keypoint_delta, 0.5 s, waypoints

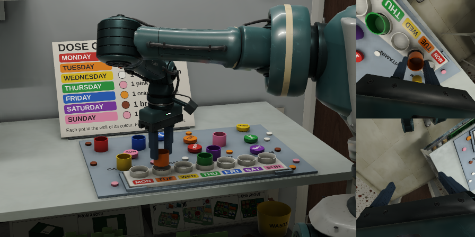R 583 402 1471, 0 100 0, -100 0 8, 110. L -38 565 1388, 0 100 1, -68 1 -74, 39. Base. Camera 641, 0 32 95, 100 -1 0

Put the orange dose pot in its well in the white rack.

R500500500 L500522500490500489510500511 B500500500
